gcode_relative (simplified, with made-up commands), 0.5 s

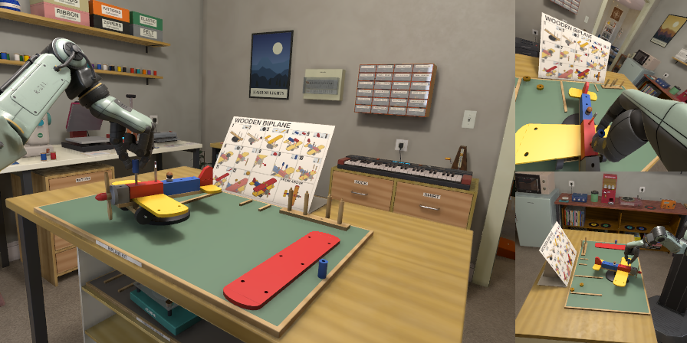R 487 -305 165, 15 -5 -99, -21 -98 2, 2, tips 19 41 148, 21 70 150, 8 54 76, -13 51 67. Base. Camera -340 -254 332, 89 -41 -22, -40 -91 5

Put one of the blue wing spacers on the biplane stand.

G91 G1 X0.1 Y-0.2 Z-4.2 A0.0 B0.0 C0.0 S0.2
M100 (thumb) 1.9 0.3 -0.3
